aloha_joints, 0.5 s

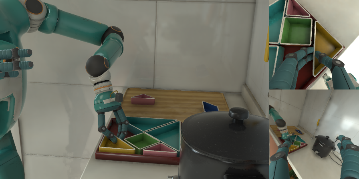R joints 23 45 10 125 98 -54 39, 443 -161 338, 48 88 -7, 81 -41 42, 126, tips 0 -75 146, 12 74 147, -12 74 147. L joints 49 64 -58 125 -136 67 -36, 440 186 33, 44 -17 -88, -35 -94 1, 0, tips 0 8 145, 12 -7 146, -12 -7 146. Torso joints 478. Base. Camera 1003 -600 521, -51 80 -32, 84 54 1
[0.857, 1.119, -1.007, 2.176, -2.379, 1.164, -0.635, 0.00, 0.000, 0.008, 0.145, 0.012, -0.007, 0.146, -0.012, -0.007, 0.146, 0.408, 0.784, 0.182, 2.190, 1.713, -0.946, 0.675, 1.00, 0.000, -0.075, 0.146, 0.012, 0.074, 0.147, -0.012, 0.074, 0.147, 0.478, 0.000, 0.000, 0.000]

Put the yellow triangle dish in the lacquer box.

[0.857, 1.116, -1.008, 2.174, -2.381, 1.164, -0.635, 0.06, 0.000, 0.014, 0.145, 0.012, -0.012, 0.146, -0.012, -0.012, 0.146, 0.408, 0.784, 0.182, 2.190, 1.713, -0.946, 0.675, 1.00, 0.000, -0.075, 0.146, 0.012, 0.074, 0.147, -0.012, 0.074, 0.147, 0.479, 0.000, 0.000, 0.000]
